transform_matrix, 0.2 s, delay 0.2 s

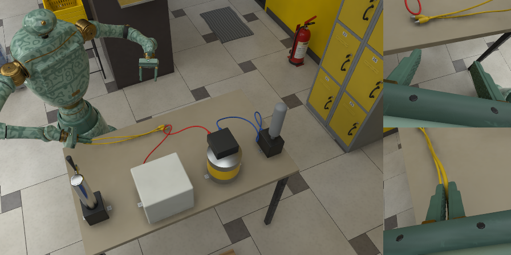R 497 -178 103, 57 65 -50, 76 -65 1, 6. L 471 318 171, 48 -66 -57, -81 -58 0, 78. Base. Camera 1640 -612 1564, -41 46 -79, 77 64 -3
right matrix: 0.324 0.756 0.569 0.497 0.388 -0.655 0.649 -0.178 0.863 0.011 -0.505 0.103; gripper: 0.006
left matrix: 0.331 -0.812 0.481 0.471 -0.467 -0.584 -0.664 0.318 0.820 -0.005 -0.573 0.171; gripper: 0.078
base: 0.000 0.000 0.000

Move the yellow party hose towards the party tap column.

right matrix: 0.195 0.918 0.345 0.499 0.472 -0.396 0.787 -0.241 0.860 0.009 -0.511 0.069; gripper: 0.000
left matrix: 0.331 -0.812 0.480 0.471 -0.468 -0.584 -0.664 0.318 0.819 -0.005 -0.573 0.171
